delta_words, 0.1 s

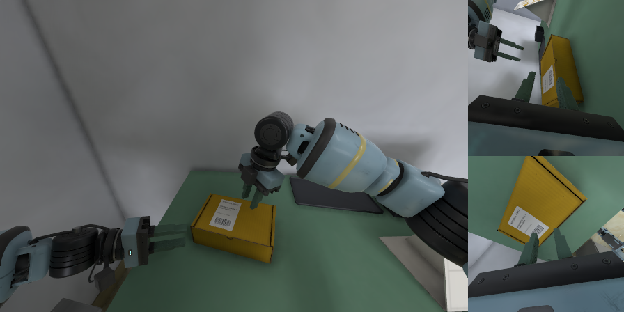R 45 308 329, -20 98 6, 53 16 -83, 29. L -135 367 259, 93 21 30, -20 98 -6, 40. Base. Camera 500, 0 47 89, 100 0 0

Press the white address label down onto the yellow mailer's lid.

R right 37 up 27 near 4 tipaway 1 ccw 6 tipright 2 open 10 L down 1 away 1 tipaway 0 B500500500
